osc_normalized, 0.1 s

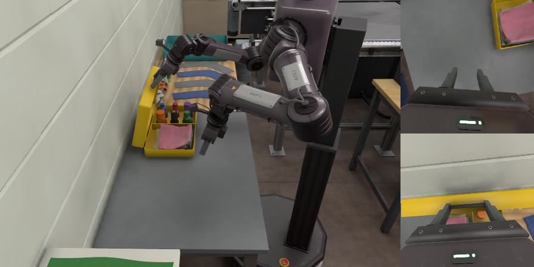R 610 106 281, 61 25 -75, 38 -92 0, 80. L 273 344 191, 31 4 -95, 13 -99 0, 47. Base. Camera -88 1172 905, 34 -74 -59, -91 -41 -2

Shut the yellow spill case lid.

[-0.042, -0.017, -0.011, 0.005, -0.015, 0.001, -0.36, 0.000, 0.000, 0.000, 0.000, 0.000, 0.000, 0.15, 0.000, 0.000, 0.000]
